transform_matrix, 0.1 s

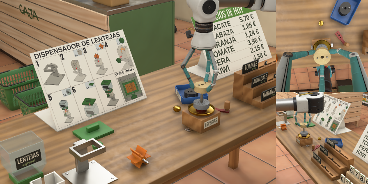R 517 -78 158, 0 0 -100, -68 -74 0, 51, tips 0 -31 198, 28 16 199, -28 16 199. Camera -355 1088 818, 65 -63 -43, -71 -71 -3
matrix: 0.737 -0.676 -0.003 0.517 -0.676 -0.737 0.003 -0.078 -0.004 -0.001 -1.000 0.158; gripper: 0.051; thumb: 0.000 -0.031 0.198; index: 0.028 0.016 0.199; middle: -0.028 0.016 0.199

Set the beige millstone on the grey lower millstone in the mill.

matrix: 0.722 -0.692 -0.003 0.518 -0.692 -0.722 0.004 -0.078 -0.005 -0.001 -1.000 0.151; gripper: 0.036; thumb: 0.000 -0.013 0.194; index: 0.003 0.002 0.191; middle: -0.003 0.001 0.191
